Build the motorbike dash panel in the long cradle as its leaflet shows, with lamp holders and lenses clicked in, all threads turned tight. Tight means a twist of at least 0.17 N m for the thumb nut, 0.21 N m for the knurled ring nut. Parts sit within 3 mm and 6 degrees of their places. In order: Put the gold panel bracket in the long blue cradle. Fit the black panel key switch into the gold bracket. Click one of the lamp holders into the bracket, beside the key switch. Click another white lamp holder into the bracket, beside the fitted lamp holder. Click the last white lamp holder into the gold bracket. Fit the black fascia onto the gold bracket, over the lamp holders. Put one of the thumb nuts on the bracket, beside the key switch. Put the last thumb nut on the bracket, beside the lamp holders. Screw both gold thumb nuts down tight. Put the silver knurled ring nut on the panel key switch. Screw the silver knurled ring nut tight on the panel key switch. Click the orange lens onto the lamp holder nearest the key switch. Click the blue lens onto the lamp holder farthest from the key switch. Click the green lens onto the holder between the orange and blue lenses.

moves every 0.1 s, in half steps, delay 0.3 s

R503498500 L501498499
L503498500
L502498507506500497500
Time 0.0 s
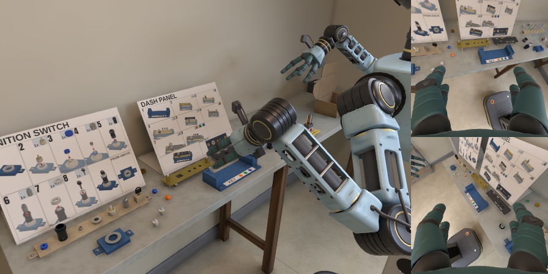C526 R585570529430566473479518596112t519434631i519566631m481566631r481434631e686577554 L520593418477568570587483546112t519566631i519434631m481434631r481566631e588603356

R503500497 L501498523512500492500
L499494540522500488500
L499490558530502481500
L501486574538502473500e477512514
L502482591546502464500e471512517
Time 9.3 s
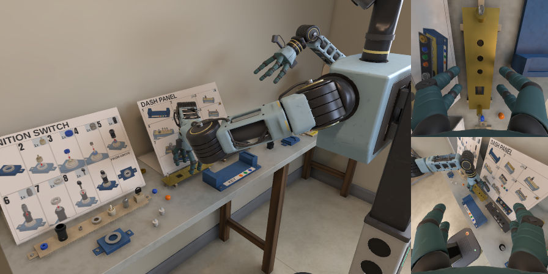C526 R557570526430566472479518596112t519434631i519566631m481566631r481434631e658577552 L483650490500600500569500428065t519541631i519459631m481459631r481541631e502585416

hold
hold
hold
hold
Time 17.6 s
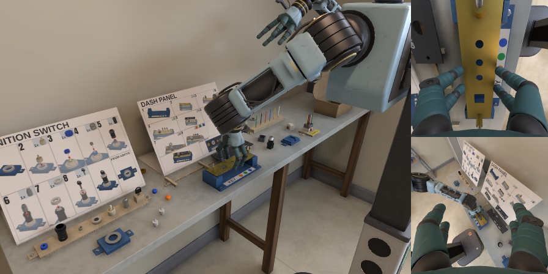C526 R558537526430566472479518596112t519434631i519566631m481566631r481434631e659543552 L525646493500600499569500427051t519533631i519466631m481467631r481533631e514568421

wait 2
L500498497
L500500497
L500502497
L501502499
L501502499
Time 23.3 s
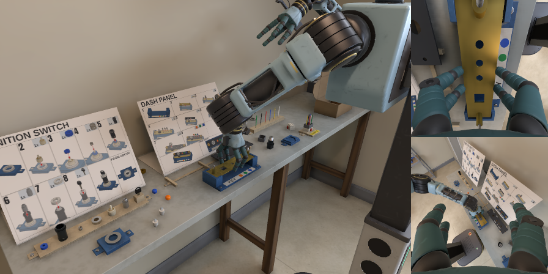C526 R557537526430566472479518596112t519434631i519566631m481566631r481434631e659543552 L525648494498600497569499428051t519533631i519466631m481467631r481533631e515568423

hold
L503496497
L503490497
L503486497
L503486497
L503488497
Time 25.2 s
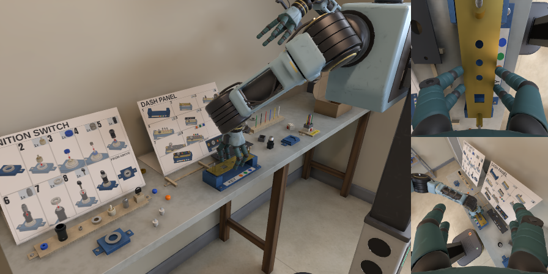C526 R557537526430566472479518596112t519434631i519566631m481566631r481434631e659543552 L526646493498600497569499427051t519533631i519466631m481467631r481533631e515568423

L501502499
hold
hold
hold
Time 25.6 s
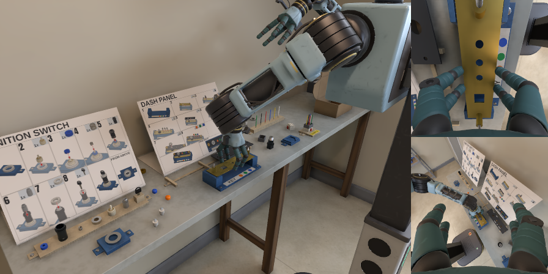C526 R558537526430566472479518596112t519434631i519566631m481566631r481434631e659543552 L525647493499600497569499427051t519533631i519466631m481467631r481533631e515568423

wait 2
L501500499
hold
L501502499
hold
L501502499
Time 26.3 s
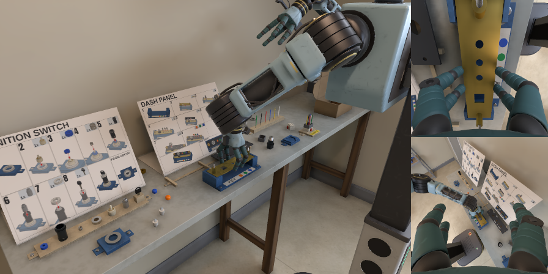C526 R557537526430566472479518596112t519434631i519566631m481566631r481434631e659543552 L526647493499600497569499427051t519533631i519466631m481467631r481533631e515568423

hold
hold
hold
Lt500495499i500510498m500510498r500490498
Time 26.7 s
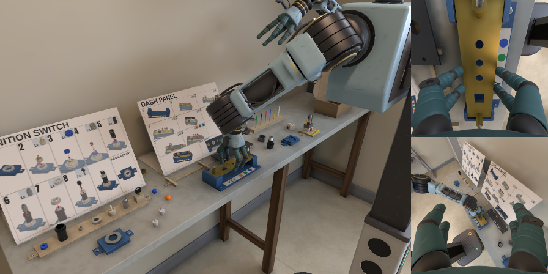C526 R558536526430566472479518596112t519434631i519566631m481566631r481434631e659543552 L526648493499600498569499427051t519533631i519466631m481467631r481533631e515568423

Lt500499500i500499500m500499500r500499500
Lt500502500i500498500m500498500r500502500
Lt500504500i500496500m500496500r500504500
L501498499t500505500i500495500m500495500r500505500
Lt500505500
Lt500503500i500498500m500498500
L500494497
L500476497
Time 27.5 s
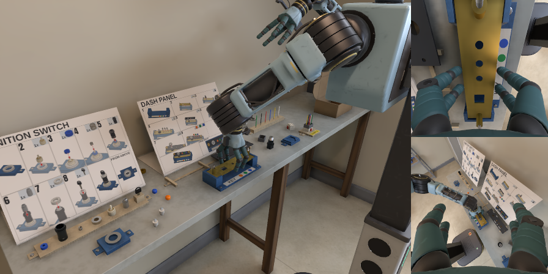C526 R558537527430566472479518596112t519434631i519566631m481566631r481434631e659543552 L526648493499600497569499427060t519538631i519462631m481462631r481538631e516568423

L500456497
L501446499
L500450497
L501466499
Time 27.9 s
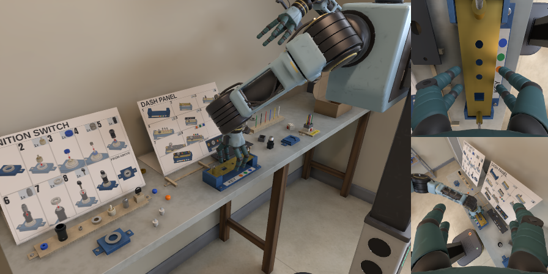C526 R558537526430566472479518596112t519434631i519566631m481566631r481434631e659543552 L526646493499600497569499427063t519540631i519460631m481461631r481539631e515568423

hold
hold
L500498497
hold
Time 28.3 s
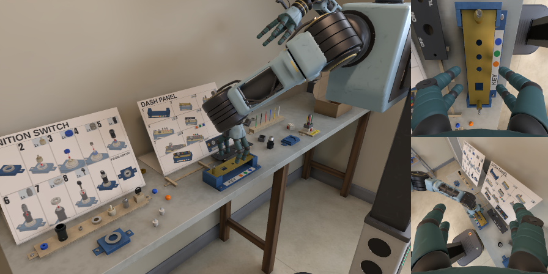C526 R558537526430566472479518596112t519434631i519566631m481566631r481434631e659543552 L526638493499600498569499427063t519540631i519460631m481461631r481539631e513566421

L500494497501502501500t500493500i500506500m500506500r500494500
L499468499503510500500t500498500i500502500m500502500r500498500e486482498
L493438502507522501500t500494500i500509499m500509499r500491499
L483418507513548504500t500495500i500505500m500505500r500495500
L475412513519576506500i500505500m500505500r500495500
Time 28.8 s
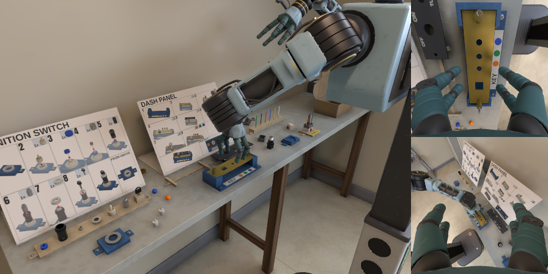C526 R558537526430566472479518596112t519434631i519566631m481566631r481434631e659543552 L526638493499600497569499427061t519539631i519461631m481461631r481539631e512566421

L465406517523600510500t500495500i500505500m500505500r500495500
L460400520525612514500t500498500i500503500m500503500r500497500
L457394523527616521500t500493499i500511498m500511498r500489498
L456390525526616528500t500498500i500503500m500504500r500496500
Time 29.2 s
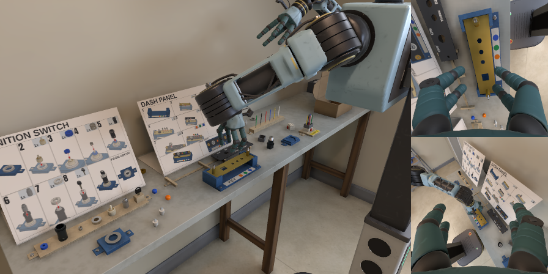C526 R558537526430566472479518596112t519434631i519566631m481566631r481434631e659543552 L523626495497600505549506413048t519532631i519468631m481468631r481532631e508560418

L453388525526616534500t500493499i500510498m500510498r500489498
L453386525525614538500t500501501i500497501m500496501r500504501e474438469
L453386525524612546500t500502501
L453388525524608548500r500506501
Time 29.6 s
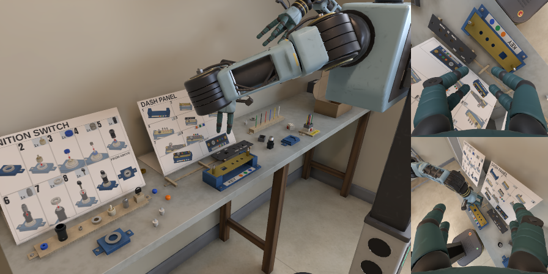C526 R557537526430566472479518596112t519434631i519566631m481566631r481434631e659543552 L516609499495597523484522404035t519527630i519475630m481476630r481524630e501551412

L457396523522598550500
L463408520519586547500
L472430516513566539500
L479450511510546531500
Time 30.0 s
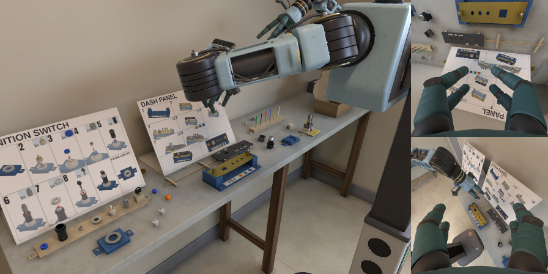C526 R557537526430566472479518596112t519434631i519566631m481566631r481434631e659543552 L508589504493591541423521439038t519528631i519473631m481473631r481527631e497540406

L489472506505526518500
hold
hold
hold
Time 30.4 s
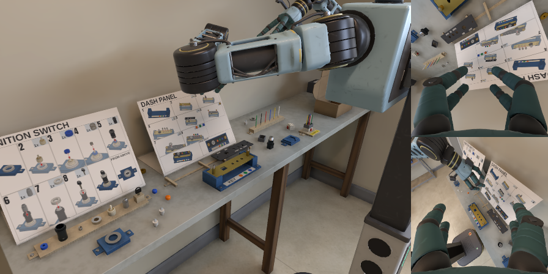C526 R557537526430566472479518596112t519434631i519566631m481566631r481434631e659543552 L502576508492585553402503479039t519528631i519473631m481472631r481528631e496535403

hold
R501498496499500501500
R495498488492498503500
R484498472481496507500
R471496455465494512500e488520495
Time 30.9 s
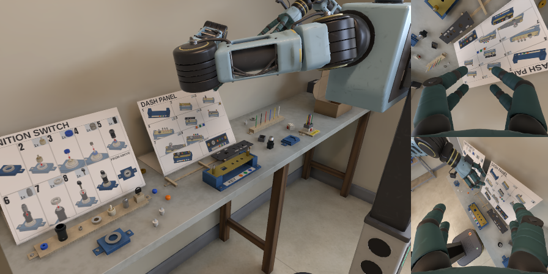C526 R557537526430566472479518596112t519434631i519566631m481566631r481434631e659543552 L501574508491584554401500484039t519528631i519473631m481472631r481528631e496535403

R459488438447494520500e487528491
R450480428428498524500e489536488
R442468427409502526500e486550482
R437458438392508527500e485558475
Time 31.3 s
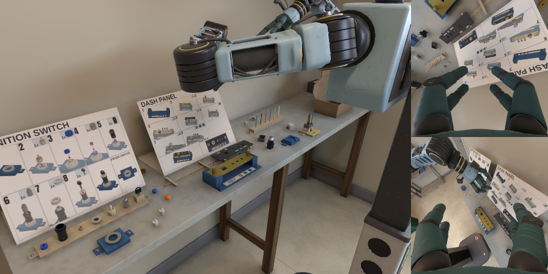C526 R554536521428558462475529592112t519434631i519566631m481566631r481434631e657545551 L501574508491584554401500484039t519528631i519472631m481472631r481528631e496535403

R434452462375516525500e486566468
R429460498361526520500e488572460
R427482539351538513500e489578452
R428524580344552502500e491580444
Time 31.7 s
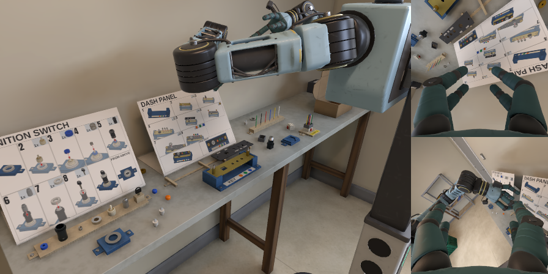C526 R544530509421521442470569566112t519434631i519566631m481566631r481434631e655552549 L501574508491584554401500484039t519528631i519472631m481472631r481528631e496535403

R433580610341564488500e495580437
R447646622342572476500e499578429
R469714615348576460500e500572425
R500766589359580448500
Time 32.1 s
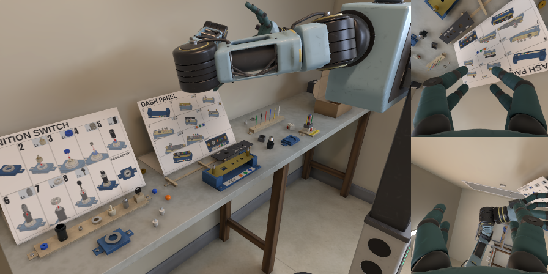C526 R531527517410472466471596497112t519434631i519566631m481566631r481434631e653564542 L501574508491584554401500484039t519528631i519472631m481472631r481528631e496535403

R546790577367580439500
R599794584371578434500e540540434
R643776583378574436500e558528442
R666748564389566441500e564518447
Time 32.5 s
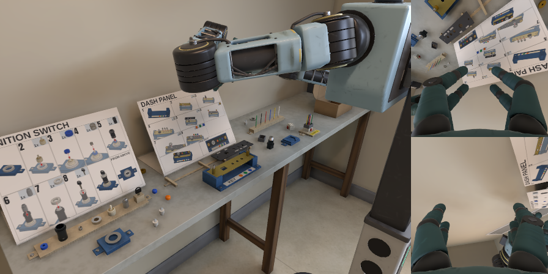C526 R525562537404491528474568432112t519434631i519566631m481566631r481434631e653577529 L501574508491584554401500484039t519528631i519472631m481472631r481528631e496535403

R666710528402556447500e559510456
R650670501420546455500e549506463 L503498500
R625626484436536464500e538504470
R592586481455526473500e526502477
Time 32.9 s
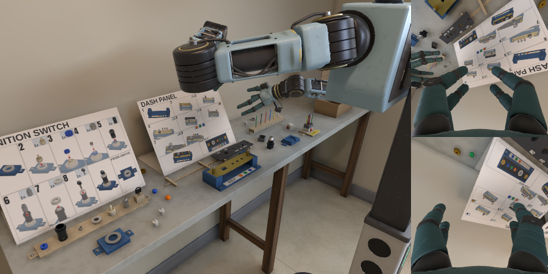C526 R548609550429551548457523413112t519434631i519566631m481566631r481434631e662582519 L501574508491584554401500484039t519528631i519472631m481472631r481528631e496535403

R559550486471516482500e515500486
R531524493
hold
hold
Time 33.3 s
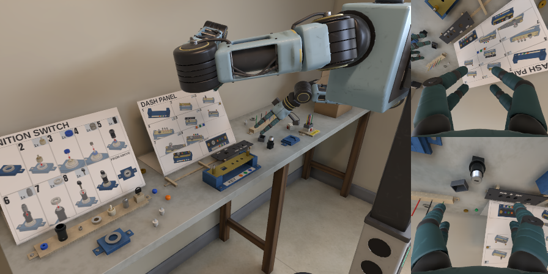C526 R569631548451579536442502418112t519434631i519566631m481566631r481434631e670583513 L501574508491584554401500484039t519528631i519472631m481472631r481528631e496535403

hold
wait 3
R503498497
hold
hold
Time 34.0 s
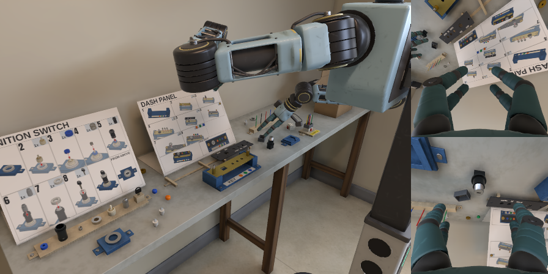C526 R571633548454582534441500419112t519434631i519566631m481566631r481434631e671583512 L501574508491584554401500484039t519528631i519472631m481472631r481528631e496535403

hold
R504522498t500507500i500493500m500493500r500507500
R506544500t500512500i500488500m500488500r500512500
R506560500499500501500t500511500i500489500m500489500r500511500
R504558498t500511500i500489500m500489500r500511500
R503548497t500511500i500489500m500489500r500511500
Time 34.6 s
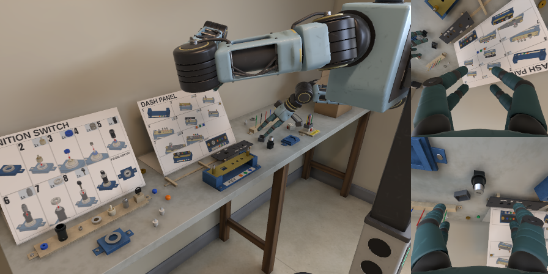C526 R571633548454582534441500419112t519436631i519565631m481565631r481435631e671583512 L501574508491584554401500484039t519528631i519472631m481472631r481528631e496535403

R501536499t500511500i500489500m500489500r500511500
R501522499t500511500i500489500m500489500r500511500
Rt500511500i500490500m500490500r500511500
Rt500511500i500489500m500489500r500511500
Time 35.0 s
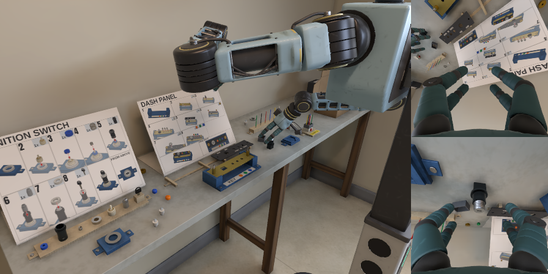C526 R572643548453582534441499419083t519451631i519550632m481550632r481450632e670584511 L501574508491584554401500484039t519528631i519472631m481472631r481528631e496535403

Rt500511500i500489500m500489500r500511500
R503500500t500505499i500490499m500490499r500510499
Rt500504499i500495499m500495499r500505499
Rt500504499i500495499m500495499r500505499
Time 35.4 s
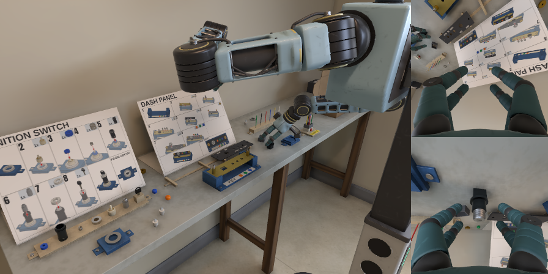C526 R572646548453582534441499419057t519465631i519538632m481538632r481462632e670584510 L501574508491584554401500484039t519528631i519472631m481472631r481528631e496535403

Rt500513497i500482496m500482496r500517496
Rt500505500i500491499m500491499r500508499
Rt500497501i500502501m500502501r500498501
Rr500492502
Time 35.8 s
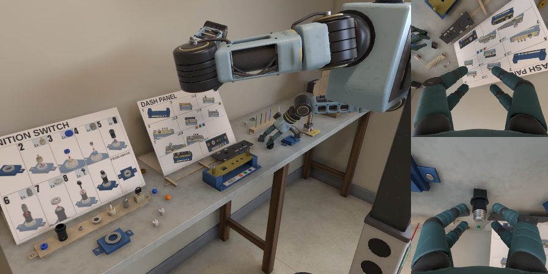C526 R572647548453582534441499419042t519472631i519529631m481530631r481471631e670584510 L501574508491584554401500484039t519528631i519472631m481472631r481528631e496535403

Rt500495501
hold
R500500500i500502500m500502500
R499500499t500506500i500494500m500494500r500506500
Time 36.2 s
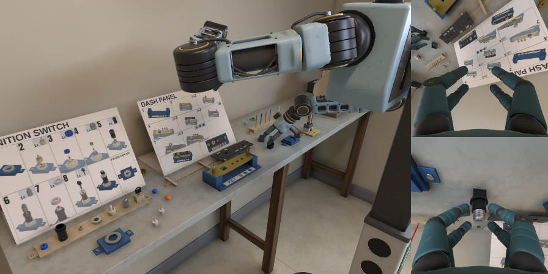C526 R572647548453582534441499419034t519474631i519524631m481524631r481475631e670584510 L501574508491584554401500484039t519528631i519472631m481472631r481528631e496535403

Rt500512500i500488500m500488500r500512500
Rt500512500i500488500m500488500r500512500
Rt500506500i500494500m500494500r500506500
Rt500504498i500492497m500493497r500507497
Rt500510496i500483493m500486494r500514494
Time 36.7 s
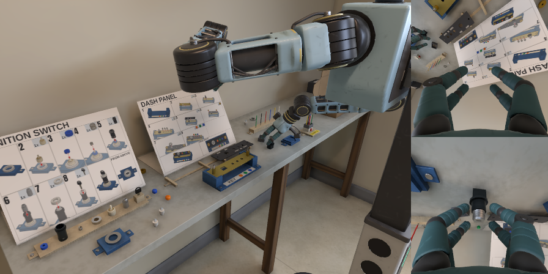C526 R571647548453582534441499419029t519478631i519523631m481523631r481477631e669584510 L501574508491584554401500484039t519528631i519472631m481472631r481528631e496535403

Rt500515493i500475488m500479490r500521490
Ri500477489r500516492
Rt500517493i500475489m500488494r500512494
Rt500516494
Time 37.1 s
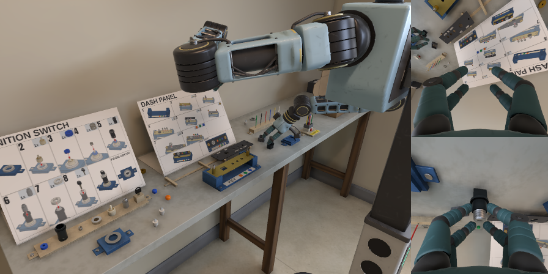C526 R571647548453582534441499419019t519482631i519518631m481512629r481488629e669584510 L501574508491584554401500484039t519528631i519472631m481472631r481528631e496535403

hold
hold
R495472490
R483444477
R464418454
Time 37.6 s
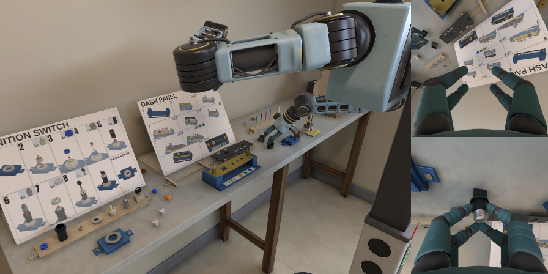C526 R571647548453582534441499419018t519483630i519518631m481506627r481494627e669584510 L501574508491584554401500484039t519528631i519472631m481472631r481528631e496535403

R444410431499500499500
R429406414
R422404408e422526473
R421404405497498500500e412524469
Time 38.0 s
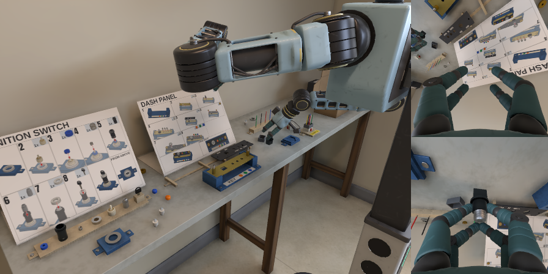C526 R568638543453582534441499419018t519483630i519518631m481506627r481494627e669585510 L501574508491584554401500484039t519528631i519472631m481472631r481528631e496535403

R423404406
R429410412
R436418421
R449436438
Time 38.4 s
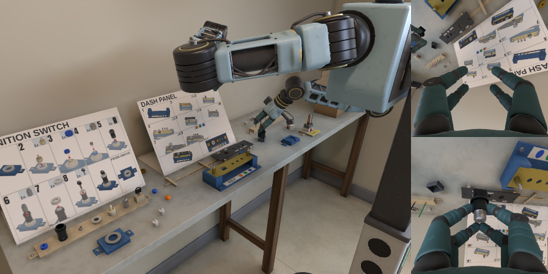C526 R555621527454583533441499419018t519484630i519518631m481506627r481494627e657589506 L501574508491584554401500484039t519528631i519472631m481472631r481528631e496535403

R464454454
R480474474
hold
hold
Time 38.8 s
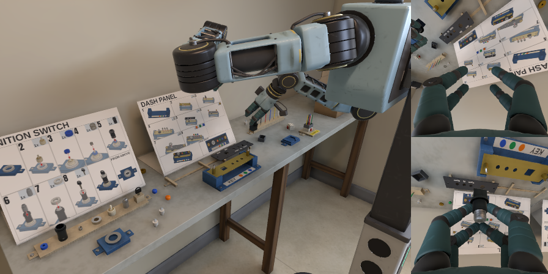C526 R544608515454583532441499419018t519484630i519518631m481506627r481494627e642590501 L501574508491584554401500484039t519528631i519472631m481472631r481528631e496535403

R503498500
hold
B500501500
B500507500
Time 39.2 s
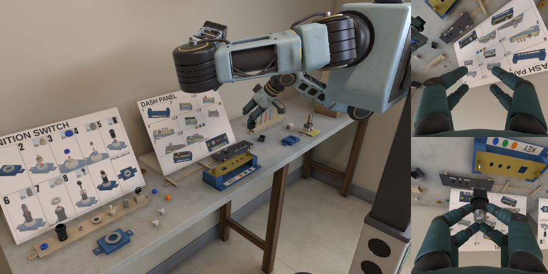C526 R542606512454583532441499419018t519484630i519518631m481506627r481494627e638590500 L501574508491584554401500484039t519528631i519472631m481472631r481528631e496535403

B501519499
B501533499
B501545499
B501552499
B502553499
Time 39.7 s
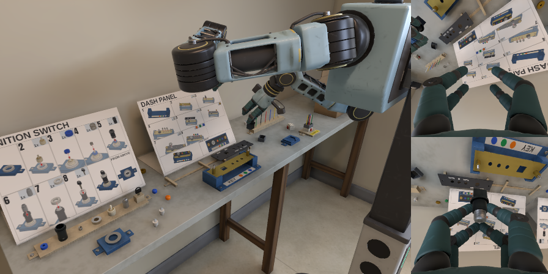C526 R540606511453583532441498419018t519484630i519518631m481506627r481494627e636590498 L500574507491584554401499484039t519528631i519472631m481472631r481528631e494535401

B502550499
B501542499
B500531499
B500517499
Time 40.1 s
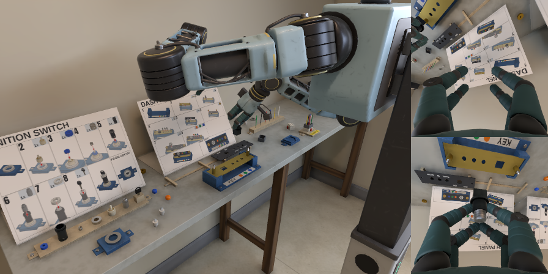C526 R524606497454583532441499419018t519484630i519518631m481506627r481494627e621590485 L484574492492584554401500485039t519528631i519472631m481472631r481528631e479535388

hold
Ri500474487
hold
hold
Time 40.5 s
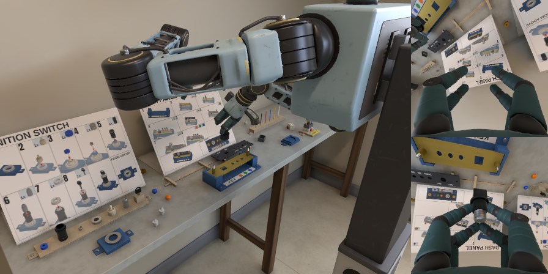C526 R514606488454583532441499419018t519484630i519518631m481506627r481494627e612590475 L474574484492584554401500485039t519528631i519472631m481472631r481528631e469535380

hold
hold
hold
hold
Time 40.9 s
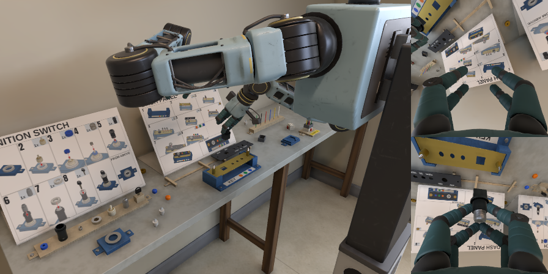C526 R516606489454583532441498419018t519483630i519517631m481506627r481494627e611590475 L475574485492584554401500485039t519528631i519472631m481472631r481528631e469535379

hold
hold
hold
hold
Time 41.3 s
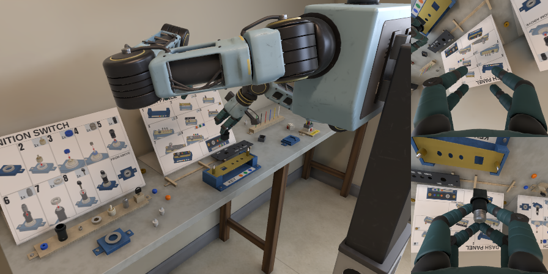C526 R515606488454583532441499419018t519483630i519517631m481506627r481494627e611590475 L474574484492584554401500485039t519528631i519472631m481472631r481528631e469535379

R503532497
R504570498
R506608497
R506624497500498500500
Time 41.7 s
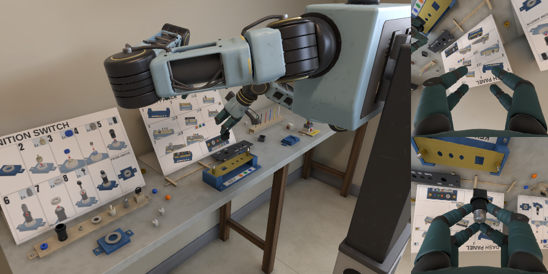C526 R515606488454583532441498419018t519483630i519517631m481506627r481494627e611590475 L474574484492584554401500485039t519528631i519472631m481472631r481528631e469535379

R506612497
R506588497
R506552497
R504526498
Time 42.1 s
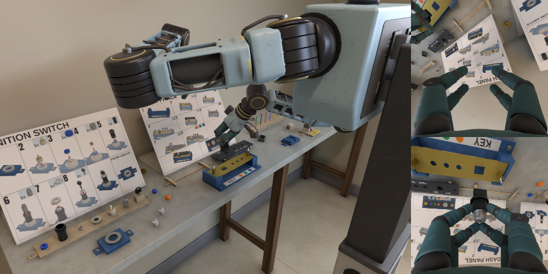C526 R515621488454583532441499419018t519483630i519517631m481506627r481494627e615590474 L474574484492584554401500485039t519528631i519472631m481472631r481528631e469535379

hold
hold
hold
hold
